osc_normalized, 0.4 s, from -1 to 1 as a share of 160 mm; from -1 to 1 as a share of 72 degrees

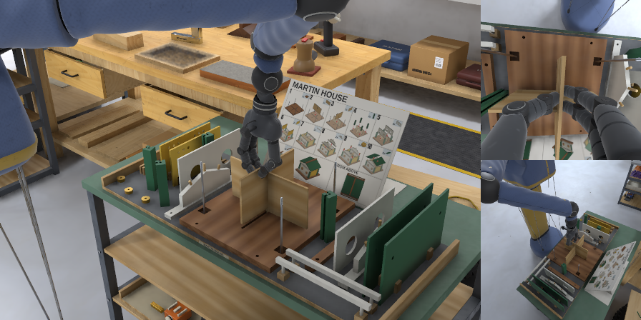R 697 -260 182, -4 9 -100, -8 99 9, 0, tips 0 -12 176, 15 10 177, -15 10 177. Base. Camera -245 -1243 968, 58 65 -49, 73 -68 -3

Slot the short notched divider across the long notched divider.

[-0.005, 0.002, -0.109, -0.002, -0.003, 0.000, 1.00, 0.000, 0.000, 0.000, 0.000, 0.000, 0.000, 0.000, 0.000, 0.000, 0.000, 0.000, 0.000]
